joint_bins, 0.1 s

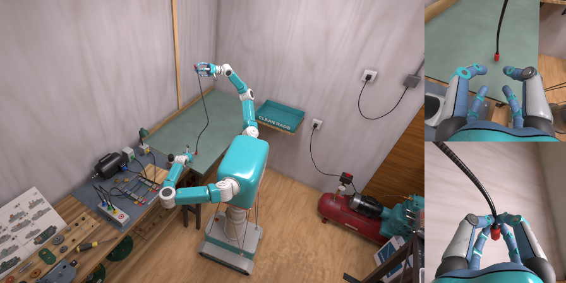R joints 119 86 -55 86 115 -41 34, 469 -268 1537, 75 65 13, 22 -43 88, 14, tips 0 -9 121, 9 0 122, 0 18 124, -17 0 124. L joints 77 49 -69 116 -93 32 -47, 419 -32 976, 11 -84 -53, -65 -46 60, 41, tips 0 27 124, 28 0 123, 0 -27 123, -28 0 124. Torso joints 384. Base. Camera -177 1114 2226, 27 -71 -65, -92 -38 4

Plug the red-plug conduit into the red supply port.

128 128 128 128 128 128 128 0 128 128 128 128 128 128 128 128 128 128 128 128 128 128 128 128 128 128 128 83 128 128 128 128 128 128 128 128 128 128 128 128 128 128 128 128
